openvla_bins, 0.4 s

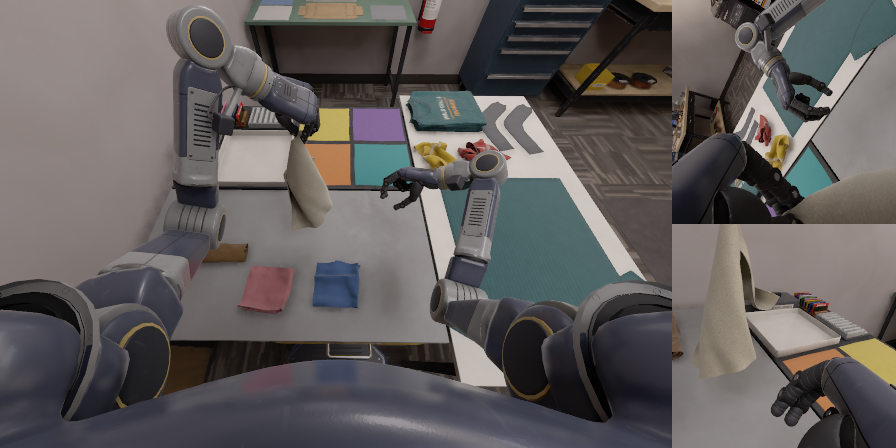R 156 -68 653, -47 62 63, -66 -72 21, 31, tips 15 24 124, 24 70 125, 6 70 125, -10 40 66, -21 39 59. L -74 -201 516, 0 13 99, -100 -8 1, 0, tips 15 -37 125, 26 -48 125, 8 -49 125, -10 -43 56, -22 -42 51. Base. Head 0 60. Camera 1530, 0 -50 -87

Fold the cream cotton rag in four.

128 128 128 128 128 128 83 128 128 128 128 128 128 128 128 128 128 128 128 128 128 128 128 128 128 128 128 128 0 128 128 128 128 128 128 128 128 128 128 128 128 128 128 128 128 128 128 128 128
